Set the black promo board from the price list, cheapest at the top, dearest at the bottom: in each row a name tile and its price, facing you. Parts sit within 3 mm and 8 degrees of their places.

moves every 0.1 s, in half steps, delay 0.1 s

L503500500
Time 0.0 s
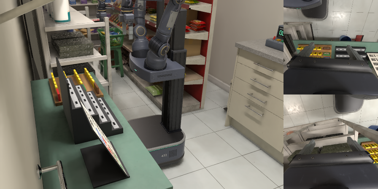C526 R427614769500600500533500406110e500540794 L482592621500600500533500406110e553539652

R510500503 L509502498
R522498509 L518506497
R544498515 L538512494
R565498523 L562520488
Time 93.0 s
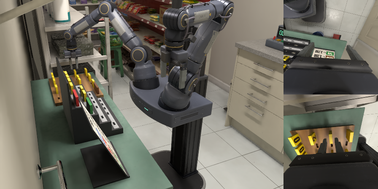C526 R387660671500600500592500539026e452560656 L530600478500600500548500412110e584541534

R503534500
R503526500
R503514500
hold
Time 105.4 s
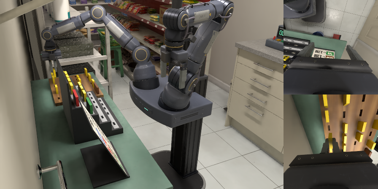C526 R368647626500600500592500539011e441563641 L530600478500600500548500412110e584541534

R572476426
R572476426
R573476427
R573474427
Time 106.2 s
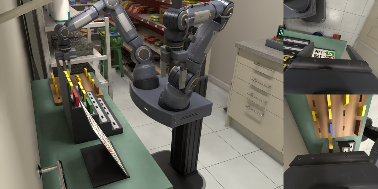C526 R401636591500600500592500539011e460547635 L530600478500600500548500412110e584541534

R562476420
R557478417
R544486426
R533494437
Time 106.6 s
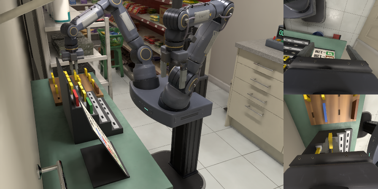C526 R413631576500600500592500539011e461546631 L530600478500600500548500412110e584541534

R517508462
R508516487
R503514500
hold
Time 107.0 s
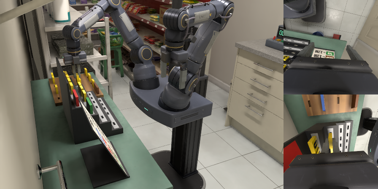C526 R417633566500600500592499539011e459546626 L530600478500600500548500412110e584541534

hold
hold
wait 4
R501508502
R501518502
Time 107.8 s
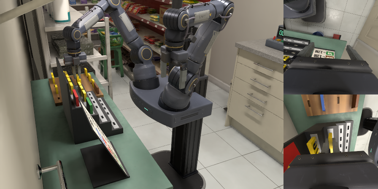C526 R417633567500600500592500539011e459546626 L530600478500600500548500412110e584541534

R501522502
R501520502
R501518502
R501516502
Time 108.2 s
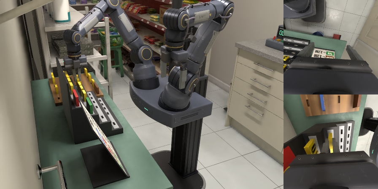C526 R417638567500600500592500539011e457547625 L530600478500600500548500412110e584541534

hold
hold
R501500502498500501515
hold
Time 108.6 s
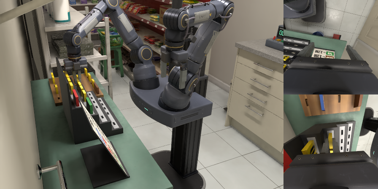C526 R417640567500600500592499539011e457548625 L530600478500600500548500412110e584541534

hold
hold
hold
hold
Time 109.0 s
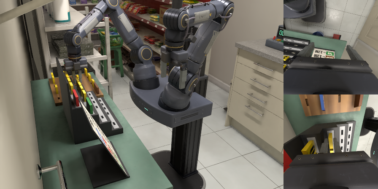C526 R417640567500600500592500539026e457548625 L530600478500600500548500412110e584541534

hold
hold
R503480500
R504462505
R511458524
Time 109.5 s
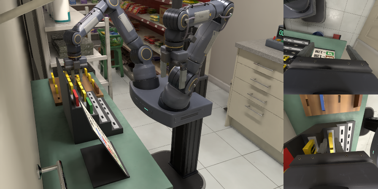C526 R417637567500600500592500539026e458547626 L530600478500600500548500412110e584541534

R519468548
R526494573
R533522593
R534546592
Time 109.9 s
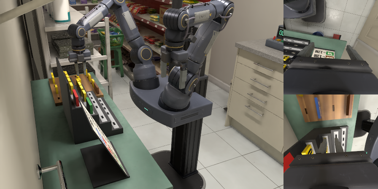C526 R421634579500600499592500539026e465544634 L530600478500600500548500412110e584541534

R533558590
R530560585
R531562584
R530560580
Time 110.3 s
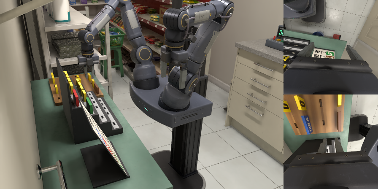C526 R429647599500600499592500539026e474542642 L530600478500600500548500412110e584541534

R526556568
R515546544
R506534518
R502518503
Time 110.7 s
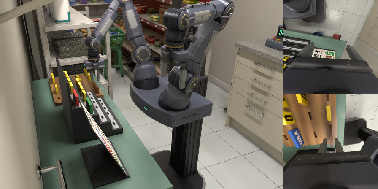C526 R433658611500600499592500539026e475542644 L530600478500600500548500412110e584541534

hold
hold
R501500502
R500502500
R500516500
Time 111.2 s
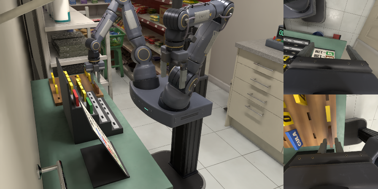C526 R433660611500600499592500539026e474542644 L530600478500600500548500412110e584541534

R500532500
R501534502
R503528500
R503514500
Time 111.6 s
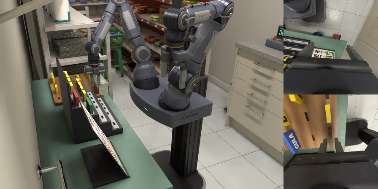C526 R433665611500600499592500539026e469544642 L530600478500600500548500412110e584541534

hold
hold
R501500502500500500474
hold
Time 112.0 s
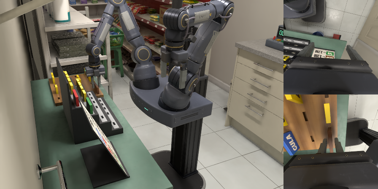C526 R433667611500600499592500539026e467545641 L530600478500600500548500412110e584541534

hold
hold
hold
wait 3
R500480500
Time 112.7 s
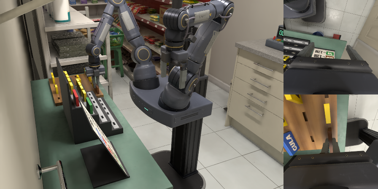C526 R433667611500600500592500539011e467545641 L530600478500600500548500412110e584541534

R500458500
R502432496
R504414489
R509424466
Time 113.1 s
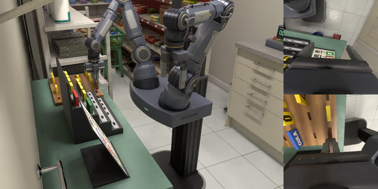C526 R433653610500600500592500539011e478541645 L530600478500600500548500412110e584541534

R516450438
R519470413
R524482399
R524490396500500500500
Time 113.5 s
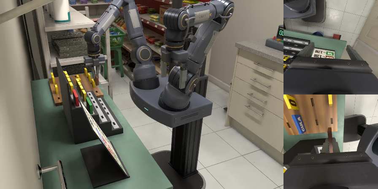C526 R437646595500600500592500539011e479541644 L530600478500600500548500412110e584541534

R524492396
R524492396
R526492395
R524494396
